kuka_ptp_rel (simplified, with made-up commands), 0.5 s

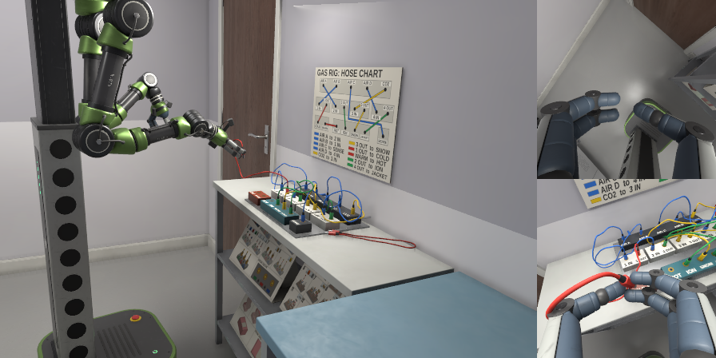R joints -5 -25 127 29 -40 87, 499 -197 1037, 77 -27 -58, -38 -92 -8, 1, tips 0 -10 129, 12 13 131, -12 4 129. L joints 26 -14 140 27 -110 100, 358 341 1058, 11 33 -94, 48 -84 -24, 16, tips 0 17 130, 12 -16 131, -12 -16 130. Torso joints 743. Base. Camera -283 -1559 1334, 54 81 -24, 84 -54 3

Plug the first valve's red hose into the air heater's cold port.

R: PTP_REL {A1 3.88, A2 0.38, A3 -12.27, A4 17.33, A5 7.92, A6 -6.88}
R: GRIP(0.4)
